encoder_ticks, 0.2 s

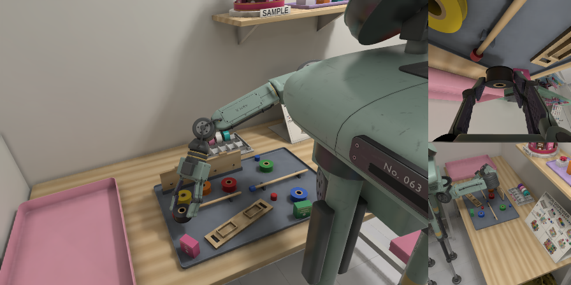R joints 27 112 -102 119 -34 47 109, 483 332 80, -46 48 -75, -72 -70 0, 54. Torso joints 618. Base. Camera -148 392 668, 83 -23 -51, -30 -95 -7
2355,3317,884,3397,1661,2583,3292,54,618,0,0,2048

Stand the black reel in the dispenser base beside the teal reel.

2395,3334,947,3373,1576,2675,3392,44,618,0,0,2048
